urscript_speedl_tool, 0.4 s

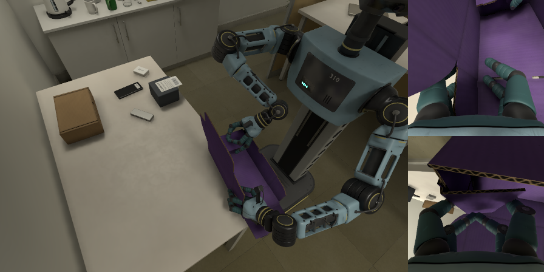R 133 742 532, -71 69 -13, 37 21 -91, 69, tips 19 -32 130, 19 53 134, -19 5 126, -19 -5 126. L 140 784 314, -50 53 68, 87 28 41, 30, tips 19 23 131, 19 -23 131, -19 -23 131, -19 21 131. Base. Camera 1618, 2 80 59, 100 -3 0

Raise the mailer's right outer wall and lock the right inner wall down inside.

speedl(in_tool([0.009, 0.007, 0.008, 0.24, 0.01, -0.25]), a=5) # right
rq_move(141) # right
set_thumb([0.000, 0.000, 0.000]) # right
set_index([0.000, 0.000, 0.000]) # right
set_middle([0.000, 0.000, 0.000]) # right
set_ring([0.000, 0.000, 0.000]) # right
speedl(in_tool([0.000, 0.000, 0.000, 0.00, 0.00, 0.00]), a=5) # left
rq_move(222) # left
set_thumb([0.000, 0.000, 0.000]) # left
set_index([0.000, 0.004, -0.001]) # left
set_middle([0.000, 0.000, 0.000]) # left
set_ring([0.000, 0.003, 0.000]) # left
set_base([0.000, 0.000, 0.000])
